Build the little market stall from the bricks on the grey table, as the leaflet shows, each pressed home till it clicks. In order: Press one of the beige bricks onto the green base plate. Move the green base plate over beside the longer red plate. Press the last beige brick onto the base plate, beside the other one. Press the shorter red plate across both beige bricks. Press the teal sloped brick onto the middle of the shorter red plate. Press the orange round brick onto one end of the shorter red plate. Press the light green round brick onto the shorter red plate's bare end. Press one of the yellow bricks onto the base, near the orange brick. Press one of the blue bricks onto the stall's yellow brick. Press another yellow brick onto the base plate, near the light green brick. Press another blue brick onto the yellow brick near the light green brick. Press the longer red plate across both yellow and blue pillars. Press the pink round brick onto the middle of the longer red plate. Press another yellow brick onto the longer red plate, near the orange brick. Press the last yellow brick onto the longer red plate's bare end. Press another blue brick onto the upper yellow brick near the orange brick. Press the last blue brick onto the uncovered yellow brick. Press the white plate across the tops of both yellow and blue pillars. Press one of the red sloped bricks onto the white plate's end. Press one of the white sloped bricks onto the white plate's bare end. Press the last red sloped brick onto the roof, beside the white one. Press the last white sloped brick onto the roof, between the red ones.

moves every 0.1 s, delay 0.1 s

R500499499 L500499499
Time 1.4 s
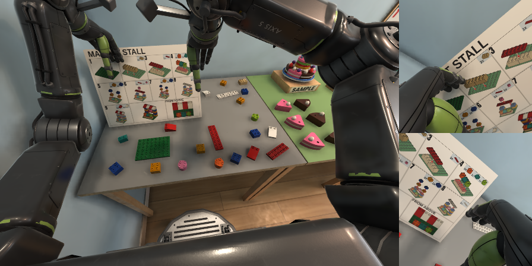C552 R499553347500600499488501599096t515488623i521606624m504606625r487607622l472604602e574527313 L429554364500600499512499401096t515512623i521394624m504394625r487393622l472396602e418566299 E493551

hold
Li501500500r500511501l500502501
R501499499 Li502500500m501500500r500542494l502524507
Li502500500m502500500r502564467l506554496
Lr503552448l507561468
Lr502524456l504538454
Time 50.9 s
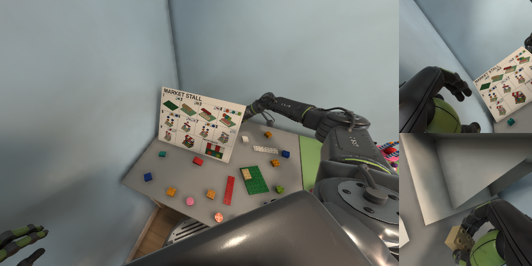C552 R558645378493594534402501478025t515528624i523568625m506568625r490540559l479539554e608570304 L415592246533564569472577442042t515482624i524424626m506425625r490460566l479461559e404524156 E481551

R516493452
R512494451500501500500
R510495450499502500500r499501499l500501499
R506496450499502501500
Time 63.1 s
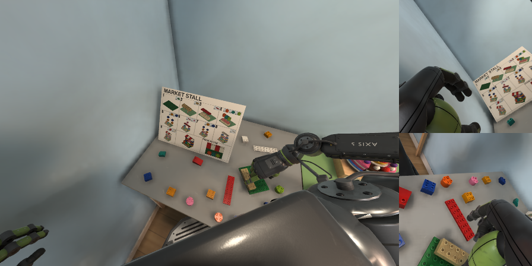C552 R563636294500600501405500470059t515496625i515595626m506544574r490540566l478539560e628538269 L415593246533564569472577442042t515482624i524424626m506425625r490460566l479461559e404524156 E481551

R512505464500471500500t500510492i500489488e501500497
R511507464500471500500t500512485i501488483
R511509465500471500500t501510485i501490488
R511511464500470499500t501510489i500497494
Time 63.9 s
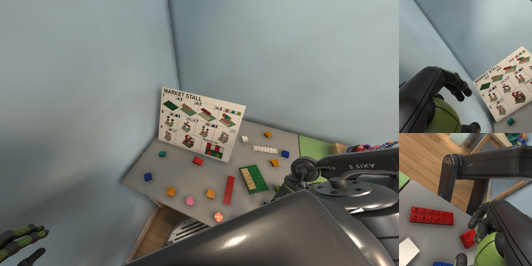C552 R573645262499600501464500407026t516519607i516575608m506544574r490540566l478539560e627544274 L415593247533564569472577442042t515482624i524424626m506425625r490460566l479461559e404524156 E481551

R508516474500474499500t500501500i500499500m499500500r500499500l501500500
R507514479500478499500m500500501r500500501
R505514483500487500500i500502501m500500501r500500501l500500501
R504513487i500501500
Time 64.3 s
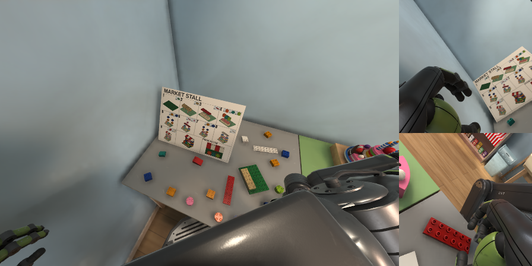C552 R576652251499600501500501400023t516520606i516573608m506544574r490540566l479539560e626554278 L415593247533564569472577442042t515482624i524424626m506425625r490460566l479461559e404524156 E481551

R502507493
hold
hold
hold
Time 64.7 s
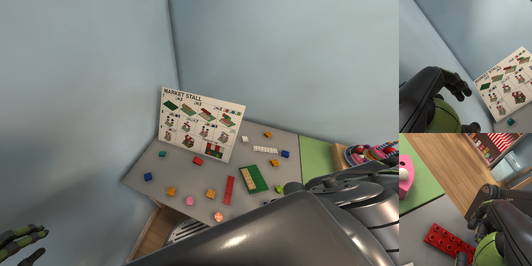C552 R577655248499600500501500400024t516520606i517574607m506544574r490540566l479539560e626556279 L415593247533564569472577442042t515482624i524424626m506425625r490460566l479461559e403524156 E481551

R503506505500499499500
R505513507499499499500
R503515506
R501513503
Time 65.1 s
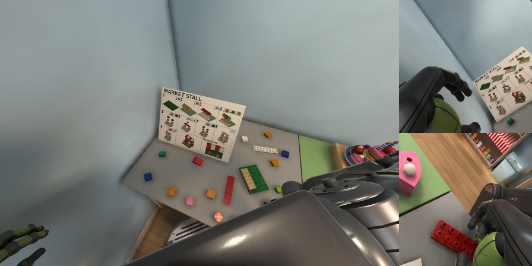C552 R579660250500600500502500400024t516520606i517574607m506544574r490540566l479539560e626559279 L415593247533564569472577442042t515482624i524424626m506425625r490460566l479461559e404525156 E481551

R500508501
hold
hold
hold
Rt501511500i501489501
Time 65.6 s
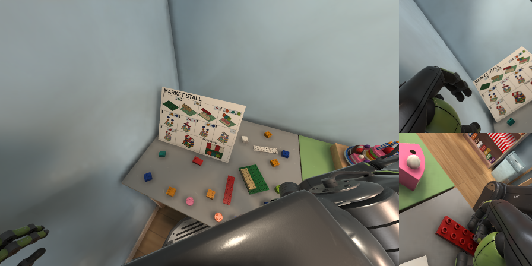C552 R579662250500600500502500400024t516520606i517574607m506544574r490540566l479539560e625561280 L415593247533564569472577442042t515482624i524424626m506425625r490460566l479461559e404524156 E481551

hold
Rt501510500i501490500
R500500501t500499499i500501499l500500499
Rt500501498i500498497m500500497r500500497l500500497
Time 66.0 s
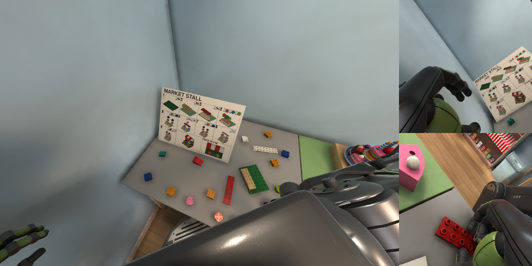C552 R579661250500600500502499400015t517525608i517568609m506544574r490540566l479539560e625561280 L415593247533564569472577442042t515482624i524424626m506425625r490460566l479461559e404525156 E481551

Rt501502498i501497497l501500497
Rt501504498i501494498m500500497r500500497
Rt501505499m500500497r500500497l501501497
R500500501m500500497r500500497
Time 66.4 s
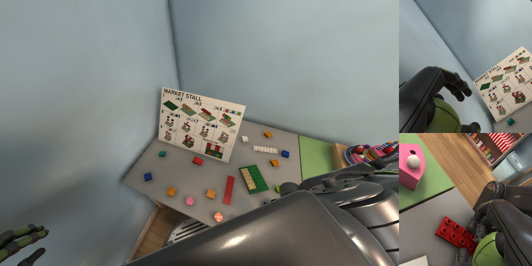C552 R579662250500600500502500400015t517525606i517568607m506544570r490540562l479539556e625561280 L415593247533564569472577442042t515482624i524424626m506425625r490460566l479461559e404525156 E481551

Rm500500497r500500497
Rm500500497r500500497l500500498
hold
Rt500505498m500500497r500501497l500500498
R500494501
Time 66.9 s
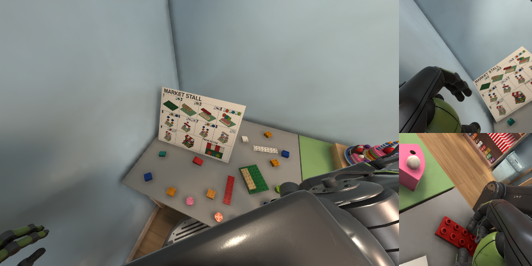C552 R579662250500600500502500400015t517525606i517568607m506544566r490540559l479540553e625561280 L415593247533564569472577442042t515482624i524424626m506425625r490460566l479461559e404524156 E481551

R500484501m500500497l500501498
R498478506500504500500
R494476516500511500500m500501498r499501499
R490479526500518500500
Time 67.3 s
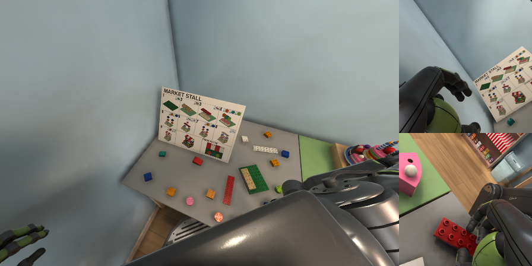C552 R578655252500600500497500400015t517526606i517568608m506544563r490541557l479541551e626552278 L415593247533564569472577442042t515482624i524424626m506425625r490460566l479461559e403524156 E481551

R488484535500524500500
R486488540499527500500r500502499l500501500
R485491541499528500500
R485493541500529500500
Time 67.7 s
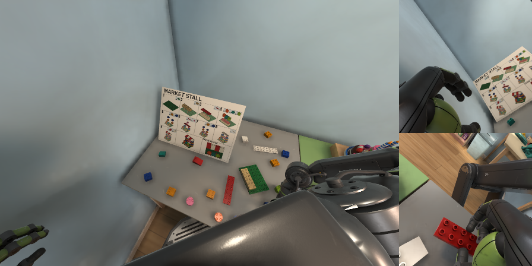C552 R573649265500600500466500406016t517526606i517568608m506545563r490542556l478541551e627547276 L415593247533564569472577442042t515482624i524424626m506425625r490460566l479461559e404525156 E481551

R486494541500529500500
R486495541500528500500
R485497541500528500500
R485499541500529500500
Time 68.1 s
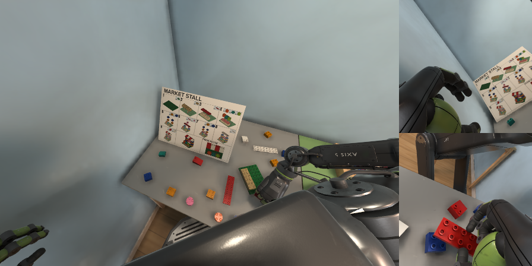C552 R566646285500600499426500433016t517526606i517568608m506545563r490543556l478542551e627547276 L415593247533564569472577442042t515482624i524424626m506425625r490460566l479461559e404524156 E481551

R485501541500529500500
R486503538500527500500
R488506533500524500500
R491511523501517500500
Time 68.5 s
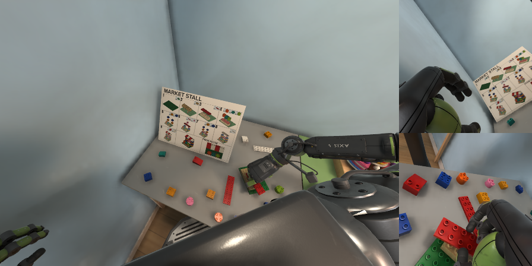C552 R561646300500600499406500465016t517526606i517568608m506545563r490543556l478542551e626550278 L415593246533564569472577442042t515482624i524424626m506425625r490460566l479461559e404524156 E481551

R496515512
R498513504
R499507501
hold
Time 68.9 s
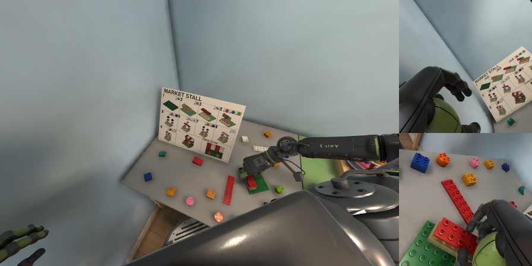C552 R558652306500600500402500480016t517526606i517568608m506545563r490543556l478542551e625555280 L415593246533564569472577442042t515482624i524424626m506425625r490460566l479461559e404524156 E481551

R500499501
hold
R500500501497500498500
R501502502491500495500
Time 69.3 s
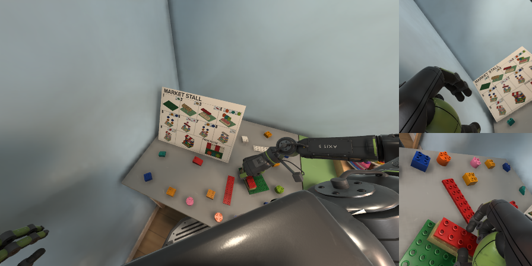C552 R559652306501600499402500479016t517526606i517568608m506545563r490543556l478542551e625556281 L415593246533564569472577442042t515482624i524424626m506425625r490460566l479461559e404524156 E481551

R500503503490500495500
R500501502
hold
hold
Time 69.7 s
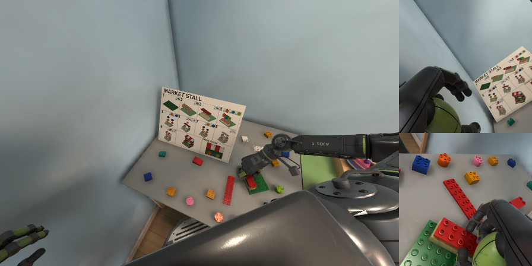C552 R559653306505599489402503480016t517526606i517568608m506545563r490543556l478542551e624559283 L415593246533564569472577442042t515482624i524424626m506425625r490460566l479461559e404524156 E481551

hold
hold
hold
R499501500
hold
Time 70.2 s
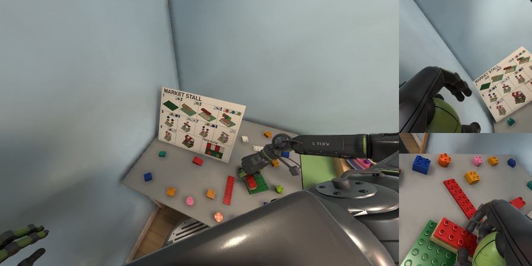C552 R559653306505599490402503479016t517526606i517568608m506545563r490543556l478542551e624559283 L415593246533564569472577442042t515482624i524424626m506425625r490460566l479461559e404524156 E481551

R499500500499500500500
hold
hold
R500499500501500499500
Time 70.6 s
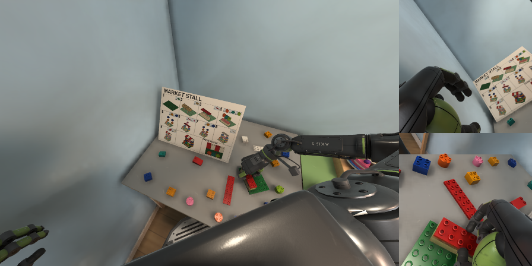C552 R559653306505599489402503479016t517526606i517568608m506545563r490543556l478542551e624559283 L415593246533564569472577442042t515482624i524424626m506425625r490460566l479461559e404524156 E481551

R500500500502500498500
R499502500
R499503501
R500502501
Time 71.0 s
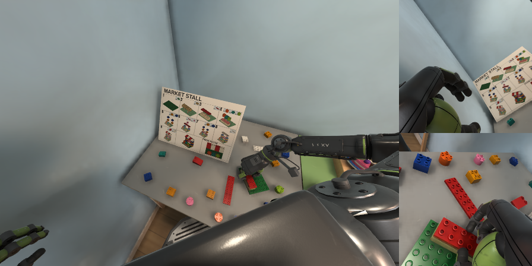C552 R559654306507599491402505480016t517526606i517568608m506545563r490543556l478542551e624559283 L415593246533564569472577442042t515482624i524424626m506425625r490460566l479461559e404524156 E481551

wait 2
Rt500503499i500497499
Rt501500500i500499500
R500501501t500498500i500502500
Rt500495500i500504500
Rt499493501i499506500m500499503r500499502l500499501
Rt499496500i499505500m500499507r500496503l501498505
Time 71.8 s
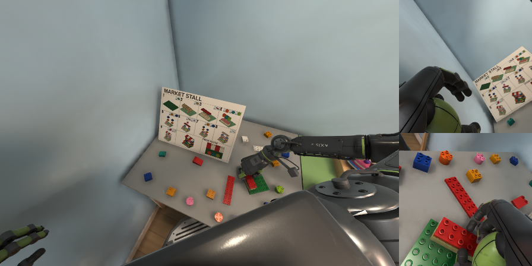C552 R559654306507599491402505480020t517522606i517571608m506545563r490543556l478542551e624560283 L415593246533564569472577442042t515482624i524424626m506425625r490460566l479461559e404524156 E481551

Rm500498507r500499505l500499503
Ri500501500m500499507r500499503l501498506
R499495500502500502500m500500505r500501505
R500487499507500506500m500501504
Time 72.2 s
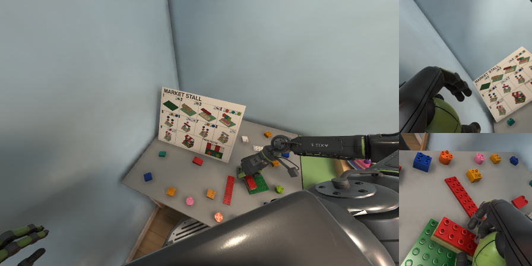C552 R559654306507599491402505480024t516519606i516575608m506543571r490541561l478540556e624559283 L415593246533564569472577442042t515482624i524424626m506425625r490460566l479461559e404524156 E481551

R501486499508500506500r500501503l500500502
R501492499505500503500r500500502
hold
hold
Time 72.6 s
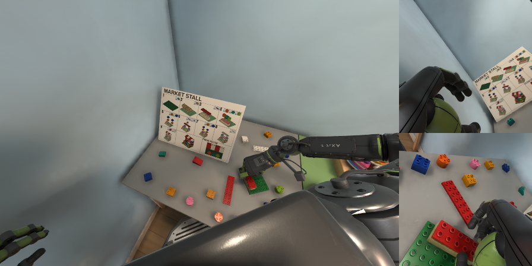C552 R559650306500600500402500480025t516519606i516575608m506544574r490541565l478539559e626553280 L415593246533564569472577442042t515482624i524424626m506425625r490460566l479461559e404524156 E481551

Rr500499501
hold
R499500501t501505500i501494500
R498501502t501511500i501488500
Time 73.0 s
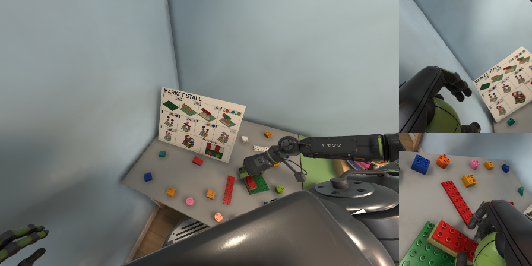C552 R559650306500600500402500480023t516520606i517573608m506544574r490540566l478539559e626553280 L415593246533564569472577442042t515482624i524424626m506425625r490460566l479461559e404524156 E481551

R497501503500499501500i501488500
Rt501509500i502488500
R499501501i501495500
R499504501t500504500i500495500
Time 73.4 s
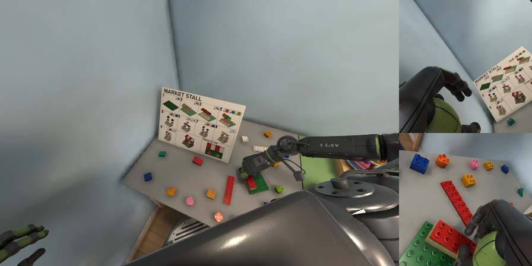C552 R558651307499600500402499479004t518532607i519559608m506544574r490540566l478539559e625554280 L415593246533564569472577442042t515482624i524424626m506425625r490460566l479461559e404524156 E481551

R500508501t500505500i500498500
R501512500499501499500t500496499i501496499
R501516499t500499499i501495498m500500497r500500497l501500498
R502519498t501500499i501495498
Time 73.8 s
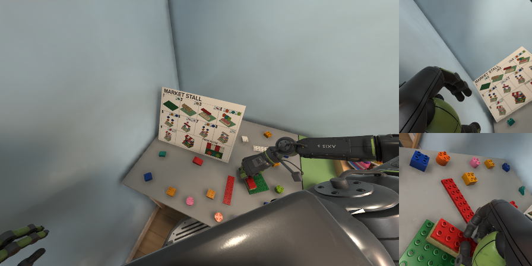C551 R558653307500600500402500480002t518533603i519556605m506544573r490540565l479539559e625557282 L415593247533564569472577442042t515482624i524424626m506425625r490460566l479461559e404525157 E481551

R504520498i500496500m500500497r500500497l501501497
R506519498t500500503m500500497r500500497
R506515498m500500497r500500497l500500498
R505506499m500500497r500500497l500500498
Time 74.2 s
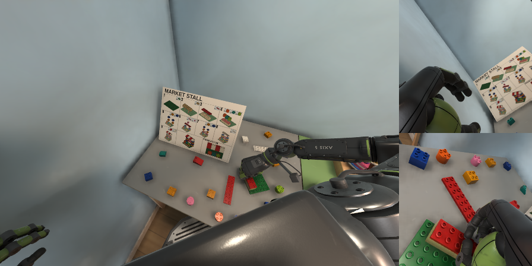C551 R558655307500600500402500480000t518537600i520554602m506544569r490540561l479540556e626558282 L416593247533564569472577442042t515482624i524424626m506425625r490460566l479461559e404525157 E481551

R504498500499499500500
R503498501m500500497r500501497l500501498
R500499501500500501500t500499501i500500501m500500497l500501498
Rt500500501m500500497l500501498
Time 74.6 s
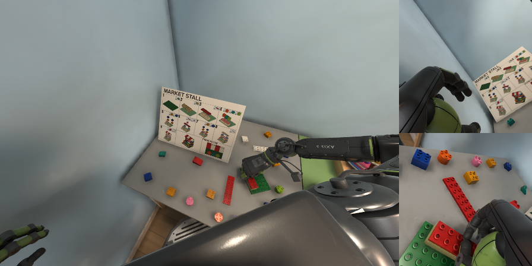C552 R558654307500600499402500479000t518536603i520552605m507544566r490541559l479540554e625557281 L415593246533564569472577442042t515482624i524424626m506425625r490460566l479461559e403524156 E481551

Rm500500497r499501498l500501498
R500499500
R500494500t500496502i499506502m500500501r500500501l500500501
R500488501t499489502i498515502m500500506r500499506l501498503
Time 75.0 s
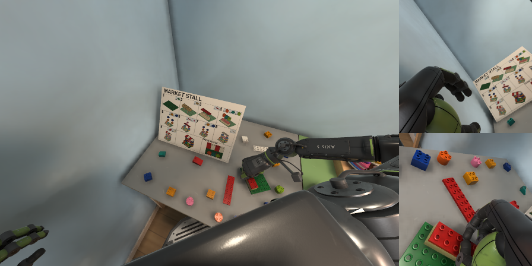C552 R558653306500600499402500479000t518536604i519553606m507544563r490541557l478542552e625556281 L415593246533564569472577442042t515482624i524424626m506425625r490460566l479461559e404524156 E481551

R499481501t499487501i497520502m500500509l500499505
R500476501t499488502i498516501m500501507l500499503
R500472501t499492501m500500506r500500502
R500472501r500500502l500500502
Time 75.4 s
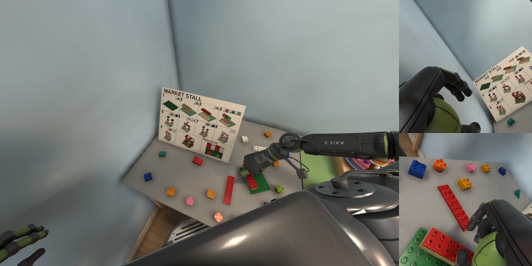C552 R558645307500600500402500479021t517522606i517572608m507544572r490540562l478540556e626552279 L415593246533564569472577442042t515482624i524424626m506425625r490460566l479461559e404524156 E481551

R499482500r500500502
Rr500500502
R500499501r500500502l501500501
hold
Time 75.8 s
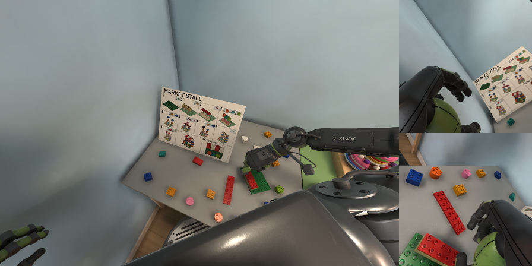C552 R558638307500600500402499479024t516520607i517574608m507544575r490540565l478540558e627547276 L415593246533564569472577442042t515482624i524424626m506425625r490460566l479461559e404524156 E481551

hold
Rt501498504i500504506m499500504l500499501
Rt502491512i501514514m498505522
R499500501t501480517i502525516m498528544
Rt500473512i504526509m501552544
